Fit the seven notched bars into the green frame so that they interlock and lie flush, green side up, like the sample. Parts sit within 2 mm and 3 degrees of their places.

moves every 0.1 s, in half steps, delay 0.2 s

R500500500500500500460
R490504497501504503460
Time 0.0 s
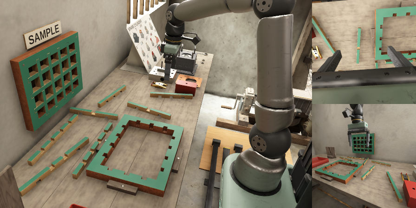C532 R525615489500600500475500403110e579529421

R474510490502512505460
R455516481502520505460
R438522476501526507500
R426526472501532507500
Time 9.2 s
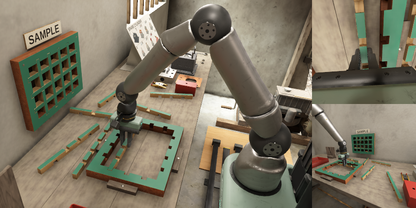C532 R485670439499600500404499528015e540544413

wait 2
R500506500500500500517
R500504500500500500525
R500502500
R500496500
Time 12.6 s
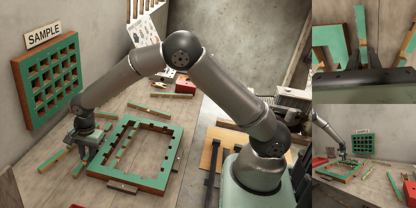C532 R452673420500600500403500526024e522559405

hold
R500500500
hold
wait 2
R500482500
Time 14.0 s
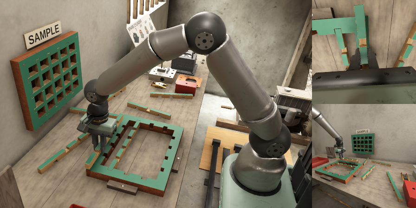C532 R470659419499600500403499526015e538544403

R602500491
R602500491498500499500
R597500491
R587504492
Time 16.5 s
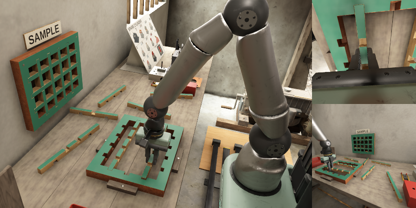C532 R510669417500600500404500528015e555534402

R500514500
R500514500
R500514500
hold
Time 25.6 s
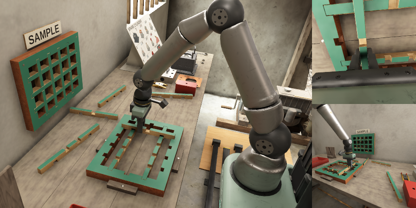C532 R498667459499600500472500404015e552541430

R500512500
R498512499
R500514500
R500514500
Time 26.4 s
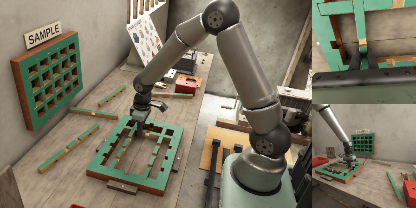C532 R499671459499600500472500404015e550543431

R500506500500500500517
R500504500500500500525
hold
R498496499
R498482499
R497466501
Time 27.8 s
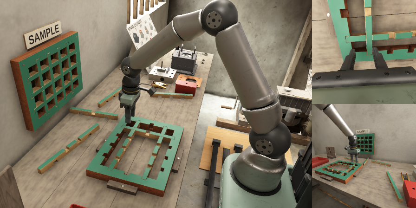C532 R482658469500600500476500403040e545548435

R421502554502494501500
R424502553502496501500
R429504547502496501500
R438508541500496500500
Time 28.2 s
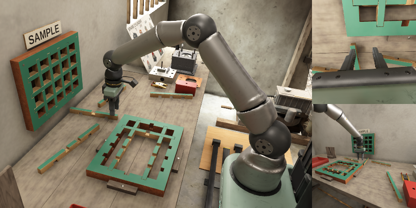C532 R465658481500600500480500402040e535561443

R455510530499496502500
R468512521
R481510512
R493510505502500501500
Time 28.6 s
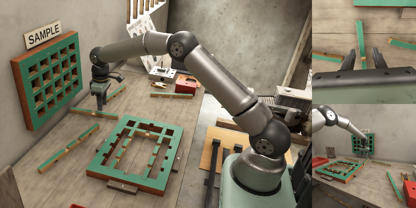C532 R453660488500600499483499402040e527574447

hold
hold
hold
R500520500
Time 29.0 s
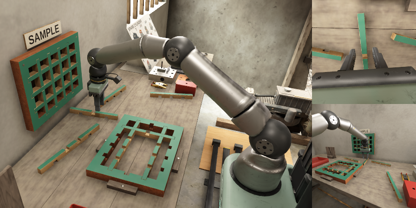C532 R451662490500600500483500401040e527576447

R500540500
R500548500
R500542500
R500532500
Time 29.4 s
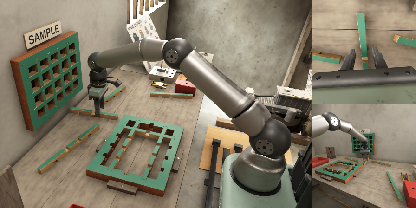C532 R451668490500600500483500402040e525578448

R500518500
R500506500
hold
R499500502500500500460
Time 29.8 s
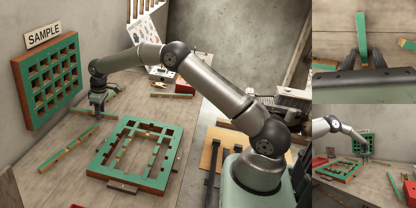C532 R452673490500600500483500402040e525580448

hold
R500500500
hold
hold
hold
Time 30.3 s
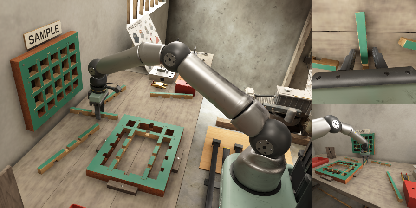C532 R451673490500600500483500402023e525581448

hold
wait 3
R500482500
R501462498
R506452490
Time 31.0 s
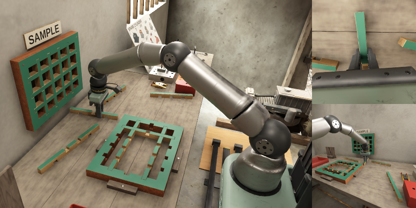C532 R451672490500600500483500402015e525580448

R512456479
R525468457
R539484435500502500500
R550492420500504500500
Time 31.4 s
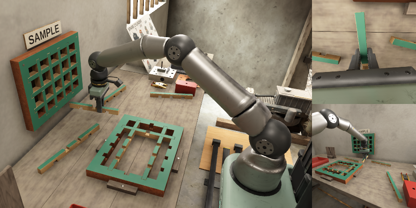C532 R456663483500600500483500402015e529570445

R553496415
R553496411498504499500
R553496411
R555496412499504497500
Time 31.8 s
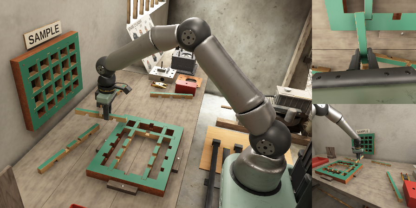C532 R466662466499600500480500402015e536555435

R555496412
R556496410500504500500
R556496410
R555496412500504500500
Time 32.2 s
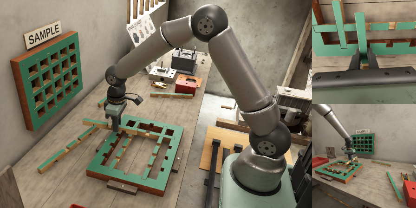C532 R478661447500600500477500403015e544544425

R553496411498504499500
R553496411498504499500
R552498412
R546502423500502500500
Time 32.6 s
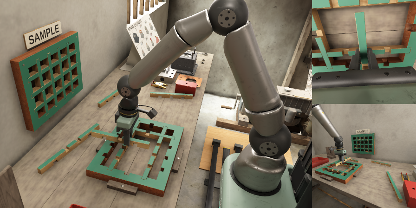C532 R490660427500600500474500403015e552536415

R541506436
R528512454498502499500
R516514472
R508514486
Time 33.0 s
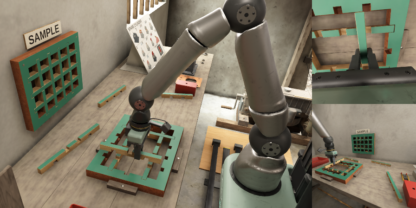C532 R499662413500600500473500404015e557533408

R503510495
hold
hold
R502500501
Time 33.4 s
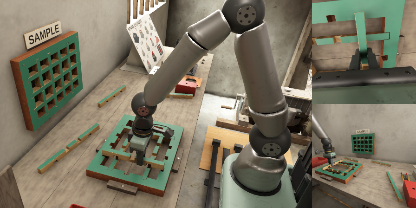C532 R500664411500600500473500404015e556534408

hold
R500500500
R500502500
R500506500
R500508500
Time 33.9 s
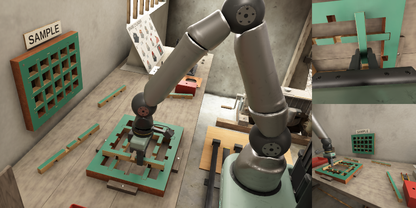C532 R501664411500600500473500404015e556534408

R500510500
R500512500
R500512500
R500512500
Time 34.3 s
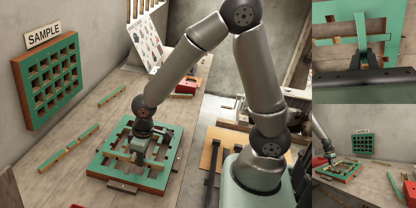C532 R501666411500600500473500404015e554535408

R500512500
R500514500
R500514500
R500514500
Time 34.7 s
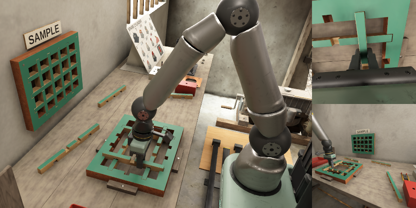C532 R501668411499600500473500404015e552535409

R500514500
R500514500
R500512500
R500510500
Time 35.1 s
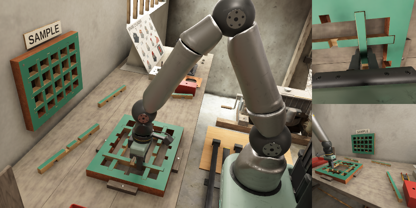C532 R501671411499600500473500404015e550537409

hold
hold
R500506500502500501517
R500504500502500501525
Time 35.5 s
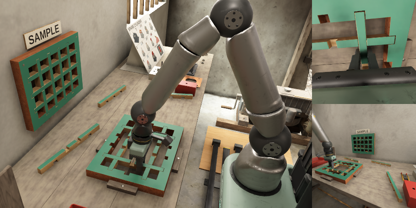C532 R501671411500600500473500404015e550537409

hold
R502496501
R500480500
R497462501
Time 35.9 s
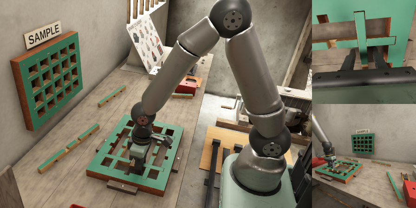C532 R501672411500600500473500404040e550537409

R486446504500498500500
R472440509500492500500
R456458516500478500500
R444482521498468499500
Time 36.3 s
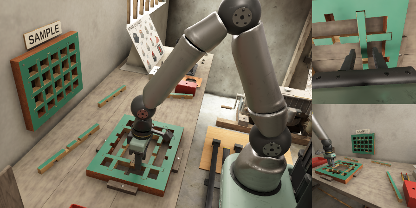C532 R499662412500600501474500403040e557533408

R438496524498464499500
R438500524500462500500
R441500524502460501500
R439502523500462500500e465526533
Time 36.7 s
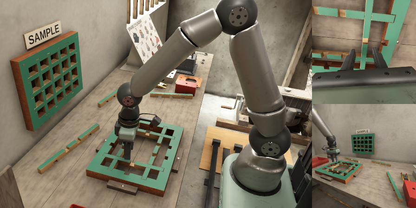C532 R486658417500600500498500400040e550537413

R439500523500462500500
R438500524500462500500
R439500523499462502500
R441502524499464502500
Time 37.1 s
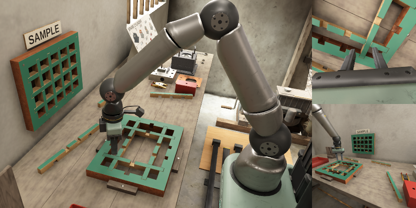C532 R473658421501600500527500404040e542544419

R439500523502464501500
R439500523502462501500
R439500523500462500500
R440502525500462500500
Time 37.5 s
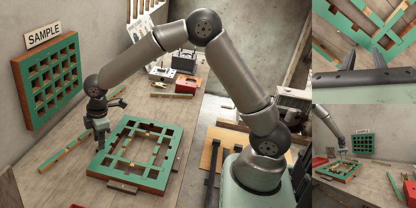C532 R459658426500600500554500416040e534552424

R439502523500462500500
R441502524500464500500
R445504519499468502500
R453508517501472503500
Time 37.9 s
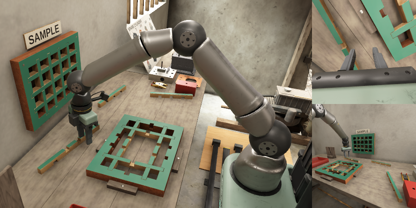C532 R446658432501600500576499435040e526562429

R464510514502480501500
R472510509500486500500
R482510504
R492510502
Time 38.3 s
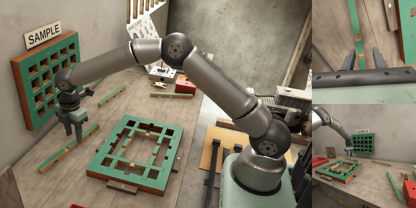C532 R436660435500600500586500450040e520571430

hold
hold
hold
R500520500
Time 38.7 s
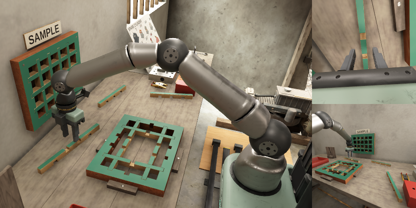C532 R435662436500600500587500451040e519572430

R500542500
R500550500
R500542500
R500530500
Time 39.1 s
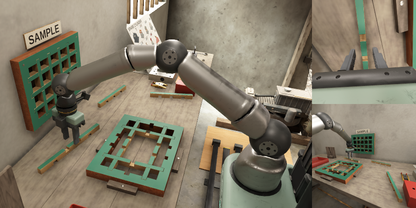C532 R434667436500600500587500451040e518575431

R499516502
R499506502
hold
hold
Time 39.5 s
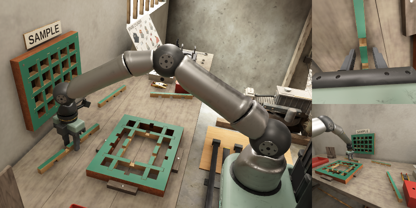C532 R434673436500600500587500451040e517577431

R502500501500500500460
hold
R500500500
hold
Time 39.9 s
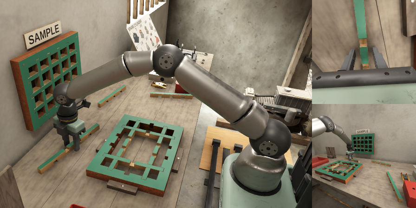C532 R435673436500600500587500451016e517577431

hold
hold
R500482500
R503464499
R509446500
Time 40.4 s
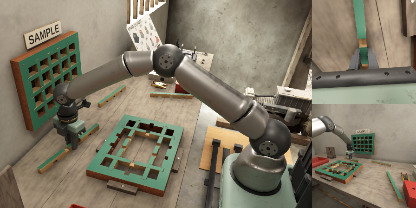C532 R434672436500600500587500451015e517577431

R521440500
R549454498500496500500
R580474497500492500500
R595490499500490500500
